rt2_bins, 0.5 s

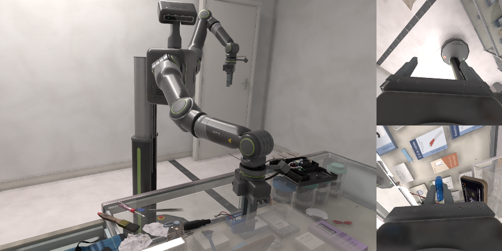R 497 -691 60, 0 0 -100, 52 -86 0, 19. L 311 318 309, 0 0 -100, 0 -100 0, 110. Camera 490 -1335 478, -24 93 -26, 96 26 4

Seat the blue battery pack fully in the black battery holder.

0 132 145 176 128 128 128 227 128 128 128 128 128 128 0
